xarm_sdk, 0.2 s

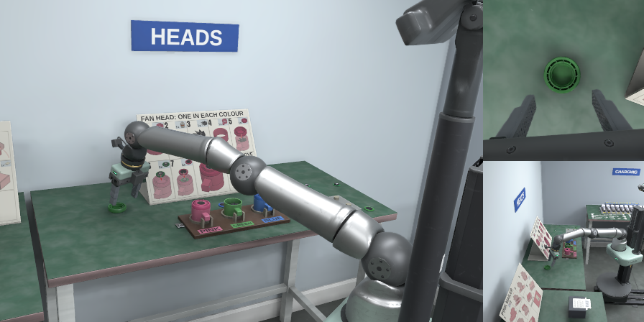R 832 76 56, 30 0 -95, 0 -100 0, 71. Base. Camera -229 933 644, 56 -76 -32, -79 -61 6
arm.set_servo_cartesian([831.9, 75.6, 55.8, 179.9, -17.7, 0.0])
arm.set_gripper_position(547)
base.move(0.0, 0.0, 0.0)

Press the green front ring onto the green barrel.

arm.set_servo_cartesian([850.2, 75.6, 49.1, 180.0, -21.8, 0.3])
base.move(-0.1, 0.0, 0.0)
